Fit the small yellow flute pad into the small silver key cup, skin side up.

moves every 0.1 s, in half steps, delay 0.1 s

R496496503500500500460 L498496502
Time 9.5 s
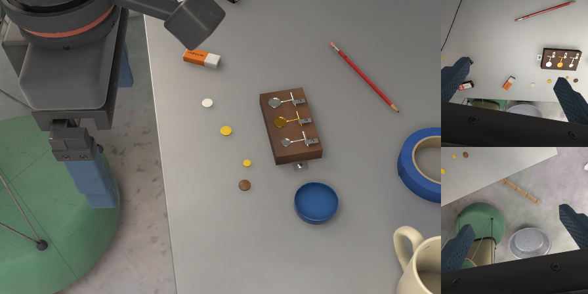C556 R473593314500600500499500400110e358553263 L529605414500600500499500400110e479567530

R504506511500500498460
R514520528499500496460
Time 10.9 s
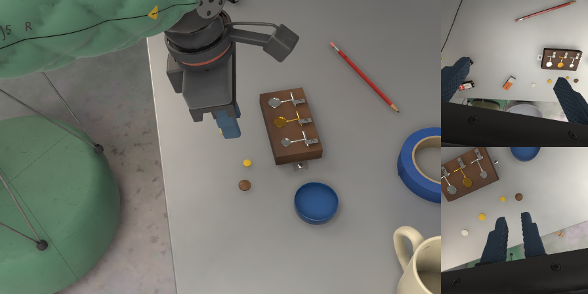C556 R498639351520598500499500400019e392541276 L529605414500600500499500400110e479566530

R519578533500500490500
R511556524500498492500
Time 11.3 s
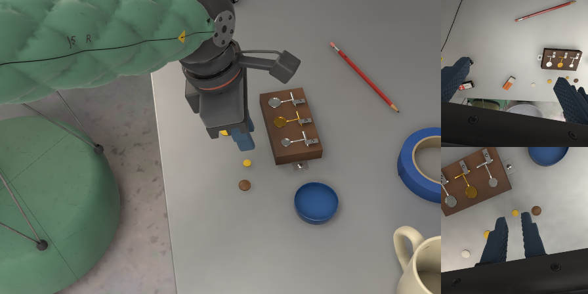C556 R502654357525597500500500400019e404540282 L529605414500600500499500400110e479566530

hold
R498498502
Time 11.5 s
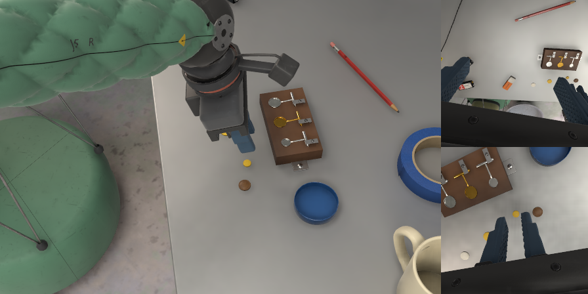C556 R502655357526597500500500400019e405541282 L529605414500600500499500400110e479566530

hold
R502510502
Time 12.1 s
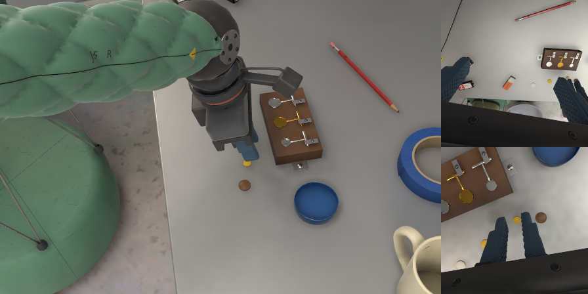C556 R503662357526597500500500400019e409542283 L529605414500600500499500400110e479566530

R498530502
R498512502
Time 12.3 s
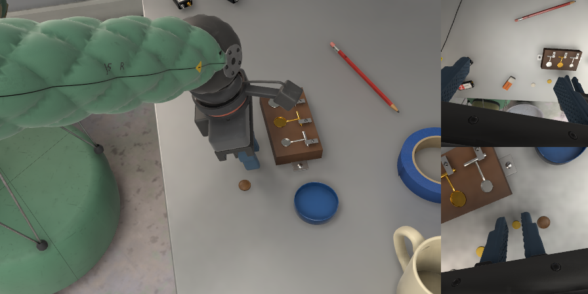C556 R503667357526597500500500400019e412543284 L529605414500600500499500400110e479566530

hold
hold
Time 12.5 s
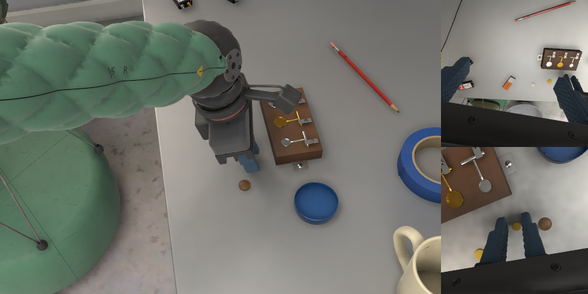C556 R503668357526597500500500400019e413544284 L529605414500600500499500400110e479566530

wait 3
R496494503
hold
hold
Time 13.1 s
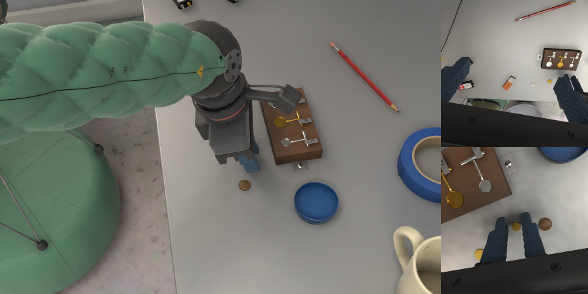C556 R503668357526597500500500400019e413544284 L529605414500600500499500400110e479566530

hold
hold
R498500502
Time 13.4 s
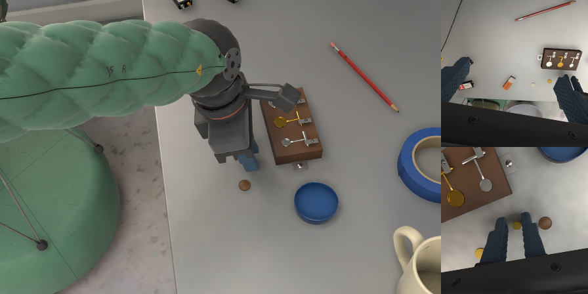C556 R503668357526597500500500400019e413544284 L529605414500600500499500400110e479566530

R498504500
R498504500
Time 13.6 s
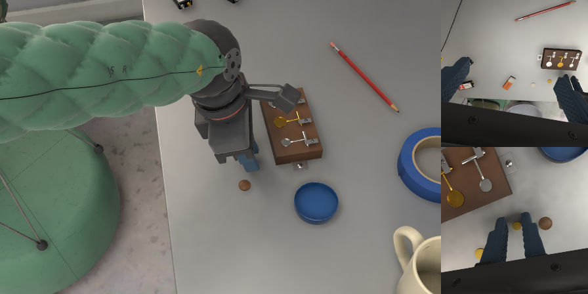C556 R503668357526597500500500400019e413544284 L529605414500600500499500400110e479566530

R498502500
R498502502
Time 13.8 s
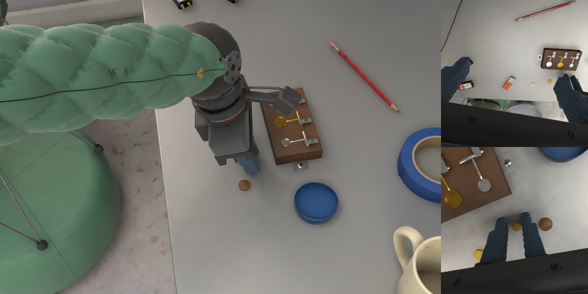C556 R503669357526597500500500400019e414544284 L529605414500600500499500400110e479566530

R496502503
R498496502
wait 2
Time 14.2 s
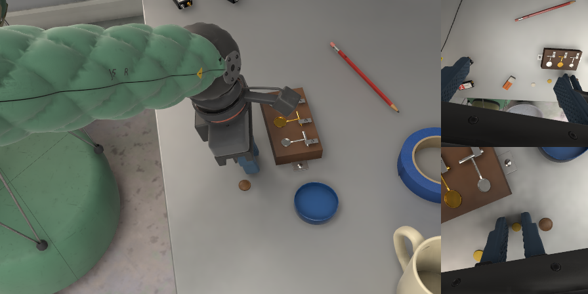C556 R503669357526597500499500400019e414544284 L529605414500600500499500400110e479566530

hold
hold
hold
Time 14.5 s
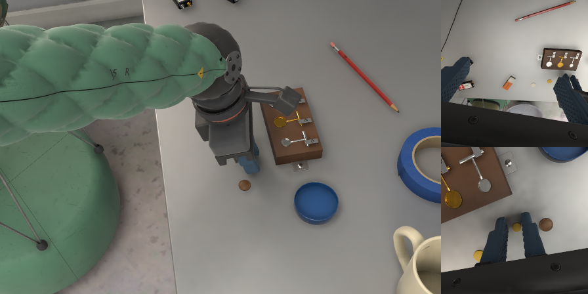C556 R503669357526597500500500400019e414544284 L529605414500600500499500400110e479566530

hold
R498498500500500500497
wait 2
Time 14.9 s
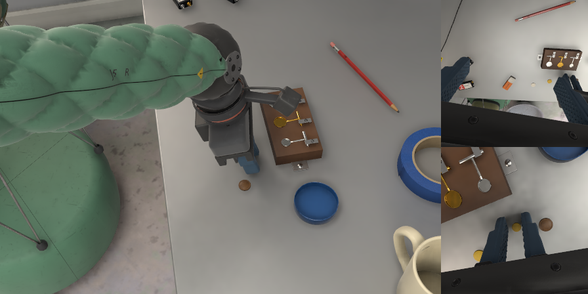C556 R503669357526597500500500400019e414544284 L529605414500600500499500400110e479566530

R498496502500502500497
hold
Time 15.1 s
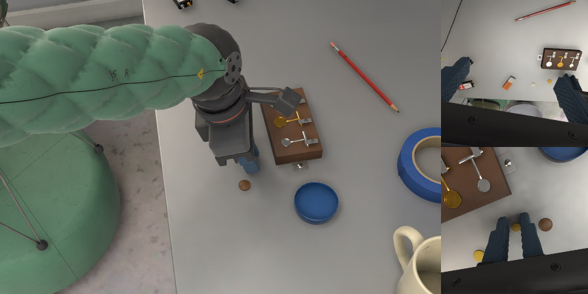C556 R503669357526597500500500400013e414544284 L529605414500600500499500400110e479566530

R498496502500500500497
hold
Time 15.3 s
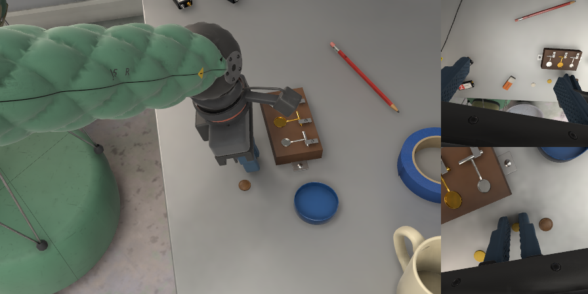C556 R503669357526597500499500400012e414544284 L529605414500600500499500400110e479566530

hold
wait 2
R498478502
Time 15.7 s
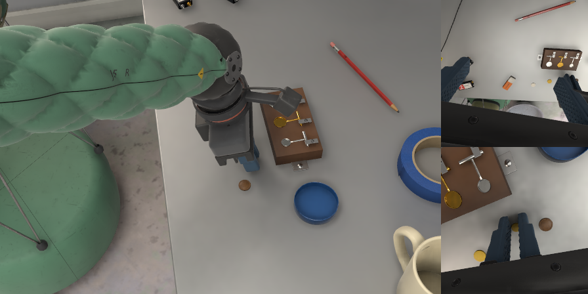C556 R503669357526597500499500400012e414544284 L529605414500600500499500400110e479566530

R503456504
R522438510
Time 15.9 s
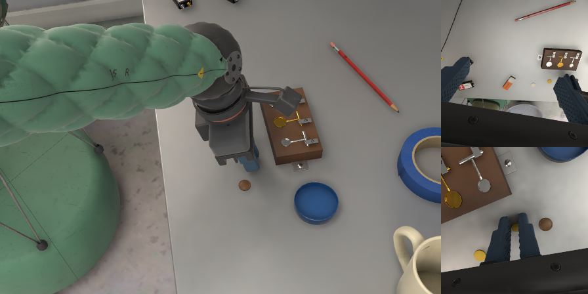C556 R503668357526597500499500400012e413544284 L529605414500600500499500400110e479566530

R545440519
R560468526e552522514
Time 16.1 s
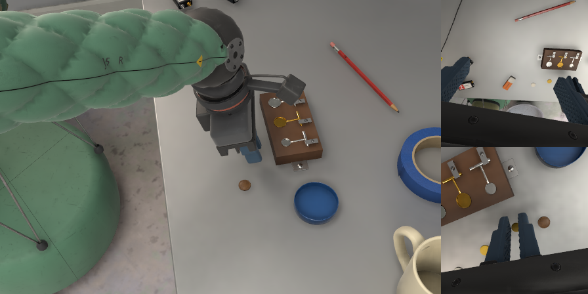C556 R505662358526597500499500400012e412542284 L529605414500600500499500400110e479566530

R562500526e568542511
R542522514e557536511
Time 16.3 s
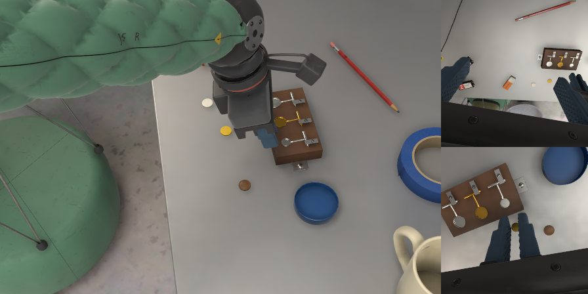C556 R511658360526597500499500400012e415542286 L529605415500600500499500400110e479566530

R520520508e539518512
R503510504
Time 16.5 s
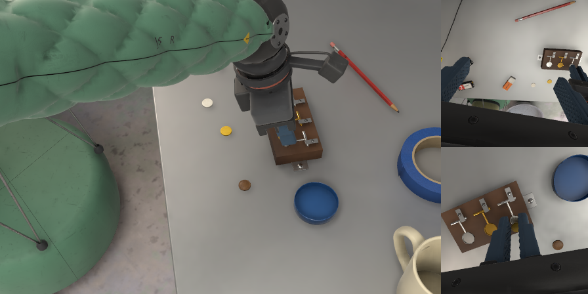C556 R517660362525597500499500400012e420546287 L529605414500600500499500400110e479566529

hold
hold
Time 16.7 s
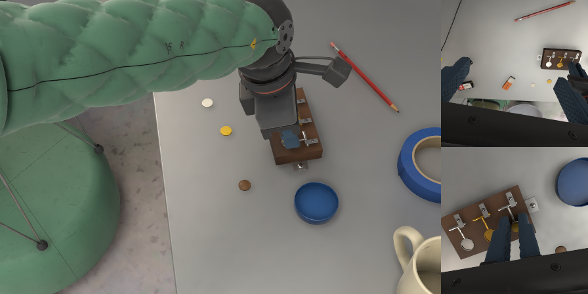C556 R518662362525597500499500400012e422546287 L529605414500600500499500400110e479566530

hold
hold
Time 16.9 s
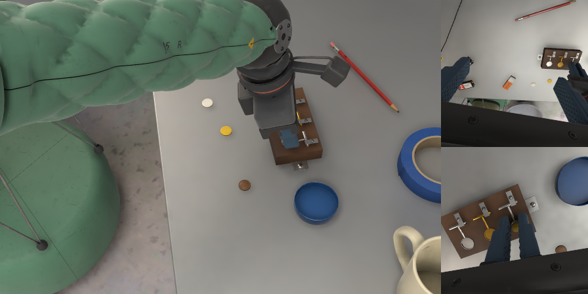C556 R517662362526597500499500400012e422547287 L529605414500600500499500400110e479566530

hold
R496498503
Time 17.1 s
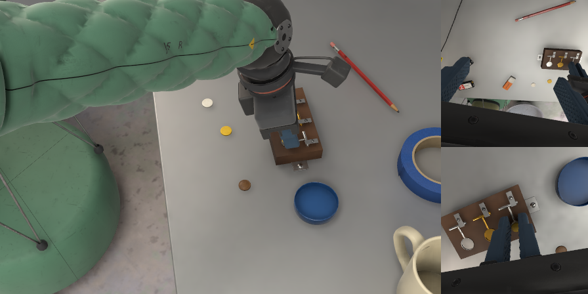C556 R518662362526597500499500400012e422547287 L529605414500600500499500400110e479566530

R498500502
R498502502
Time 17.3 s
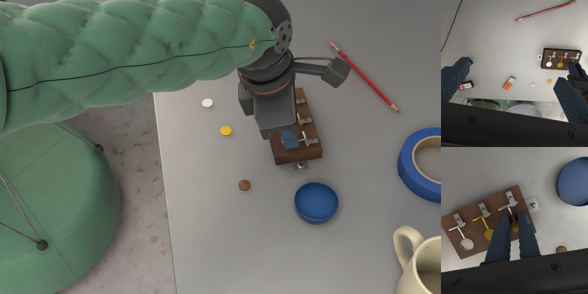C556 R518662362526597500499500400012e422547287 L529605414500600500499500400110e479566530

hold
R498500500
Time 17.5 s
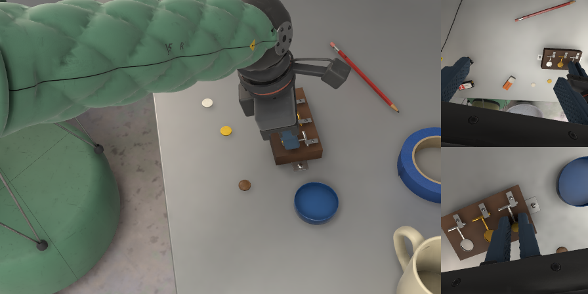C556 R518663362526597500499500400012e422547288 L529605414500600500499500400110e479566530

R498500500
hold
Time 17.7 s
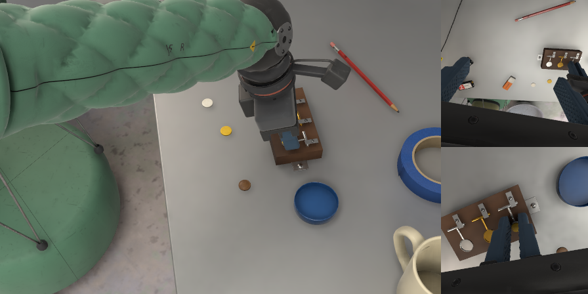C556 R518663362526597500499500400012e422547287 L529605414500600500499500400110e479566530

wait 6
R498496502500500500505
hold
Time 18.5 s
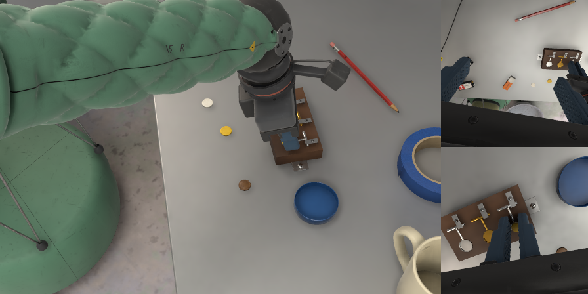C556 R518663362526597500499500400012e422547287 L529605414500600500499500400110e479566530

hold
hold
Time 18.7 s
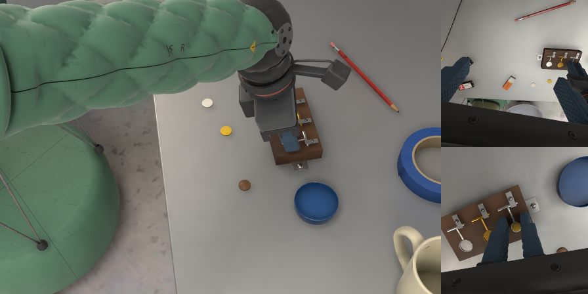C556 R518663362526597500499500400017e422547287 L529605414500600500499500400110e479566530

hold
R496496501500500508500
R492494502499500523500
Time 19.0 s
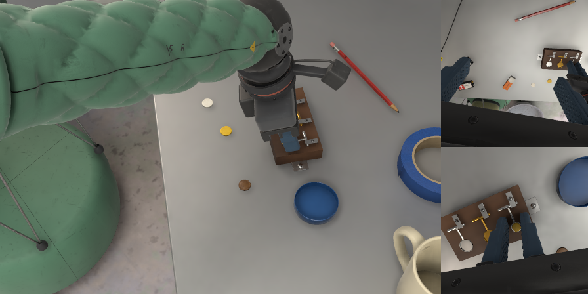C556 R518663362525597500499500400017e422547287 L529605414500600500499500400110e479566530

R492494502499500533500
R495494503501500535500
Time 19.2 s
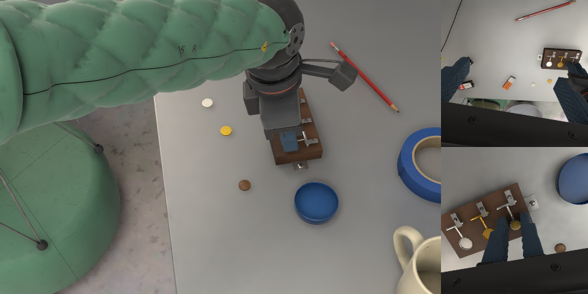C556 R517663362516599500499500400017e424547288 L529605414500600500499500400110e479566530

R495496503502500528500
hold
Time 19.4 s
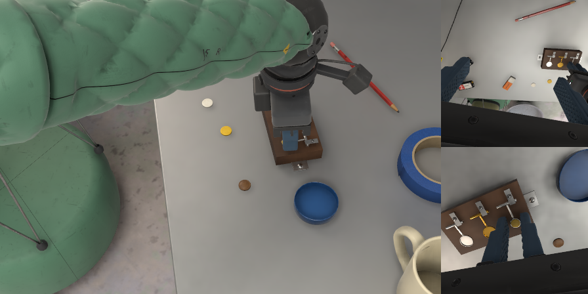C556 R517663362504600500499500400017e427548290 L529605414500600500499500400110e479566530

hold
hold
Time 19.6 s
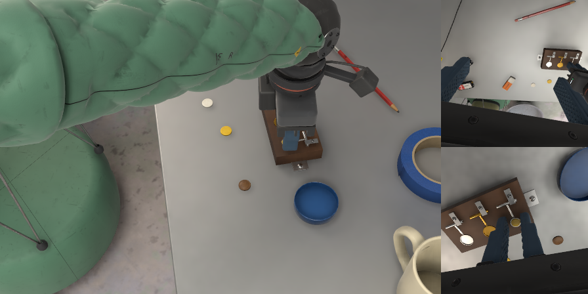C556 R517663362500600500499500400017e429549290 L529605414500600500499500400110e479566530

hold
hold
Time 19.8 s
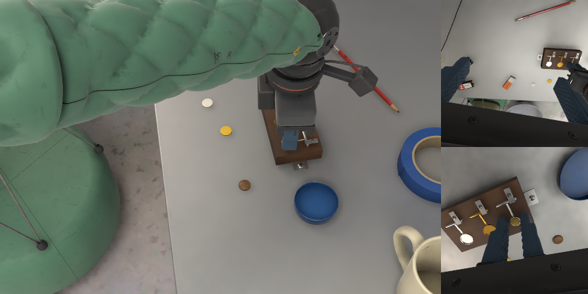C556 R516663362500600500499500400017e429549290 L529605414500600500499500400110e479566530

R498498502500500500483
hold
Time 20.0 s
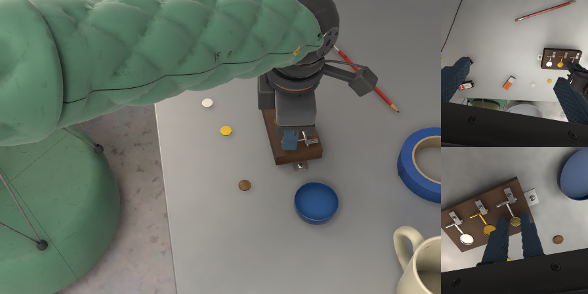C556 R516663362500600500499500400017e429549291 L529605414500600500499500400110e479566530

hold
R498496500
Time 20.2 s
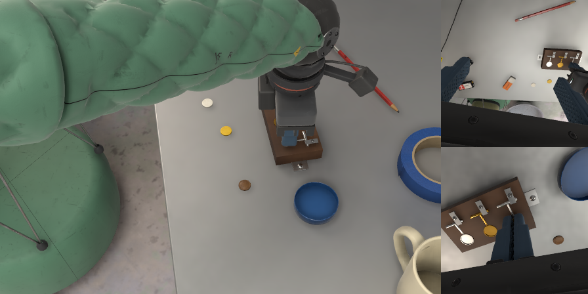C556 R516663362500600500499500400000e429549291 L529605414500600500499500400110e479566530

hold
R498500500
R498502502
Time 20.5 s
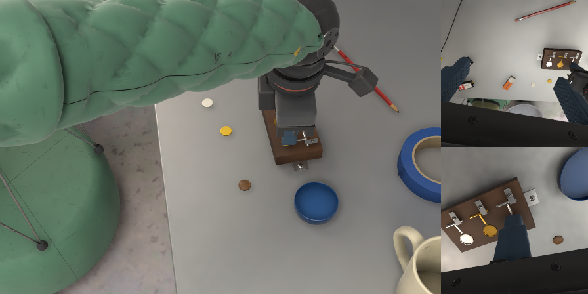C556 R516663362500600500499500400000e429549290 L529605414500600500499500400110e479566530

R498502502
R498502502
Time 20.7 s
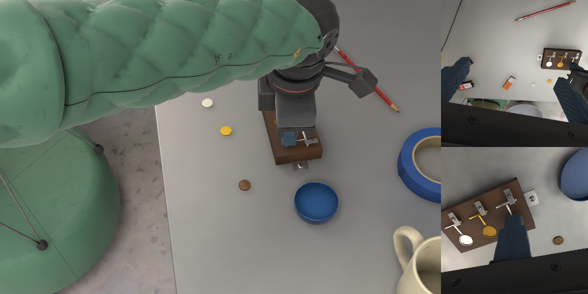C556 R516663362500600500499500400000e429549290 L529605414500600500499500400110e479566530

hold
R498496502
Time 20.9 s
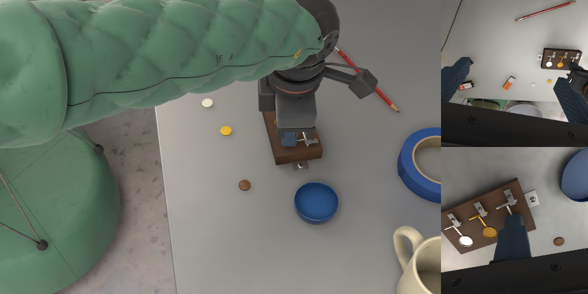C556 R516664362500600500499500400000e429550291 L529605414500600500499500400110e479566530

hold
R498496500
hold
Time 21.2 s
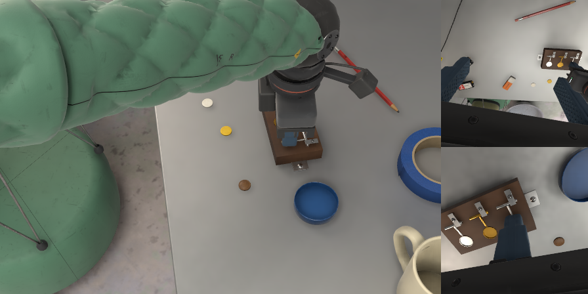C556 R517664362500600500499500400000e429550291 L529605414500600500499500400110e479566530

hold
hold
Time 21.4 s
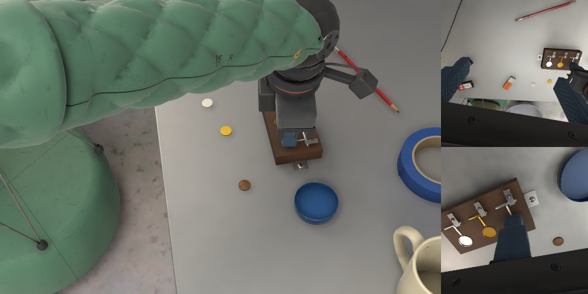C556 R517664362500600500499500400000e429549290 L529605414500600500499500400110e479566530

R496476503
R498452502498500500540
R498424502498500500540
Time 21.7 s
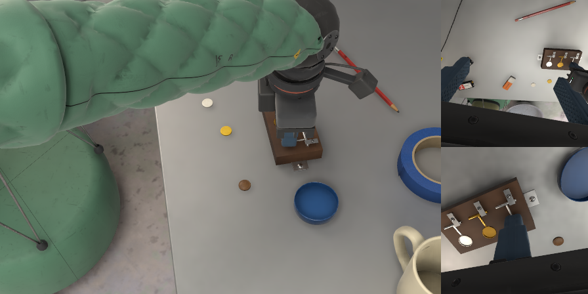C556 R516663362500600500499500400000e429549290 L529605414500600500499500400110e479566530

R498414502500500500540
R498426502500500500540
